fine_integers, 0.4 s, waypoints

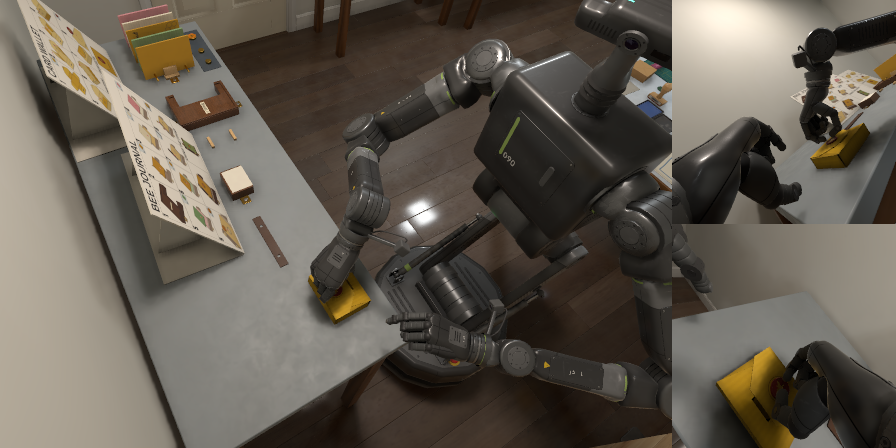R 498 -18 835, 0 0 -100, 91 42 0, 4, tips 18 33 107, 18 61 107, 6 43 74, -10 40 66, -21 39 59. L 428 133 877, 59 -52 -62, -46 41 -79, 32, tips 15 -14 124, 15 -79 125, 6 -44 75, -10 -40 66, -22 -39 60. Base. Camera 755 302 1738, -32 -44 -84, -88 47 9
49806,-1783,83530,16863,26498,29,353,1763,3347,10690,1836,6055,10744,643,4343,7422,-959,3976,6583,-2137,3896,5950,42832,13295,87725,-10444,23146,-11290,3201,1472,-1439,12448,1518,-7915,12533,631,-4364,7454,-960,-3988,6645,-2155,-3879,5987,0,0,0

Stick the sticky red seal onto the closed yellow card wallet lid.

49722,-1775,82541,16872,26530,17,408,1757,3293,10658,1829,6077,10753,639,4375,7457,-978,4041,6564,-2120,3898,5956,42843,13321,87717,-10468,23128,-11262,3170,1486,-1465,12448,1516,-8038,12495,579,-4360,7444,-1011,-3991,6637,-2134,-3927,5980,-62,28,-2
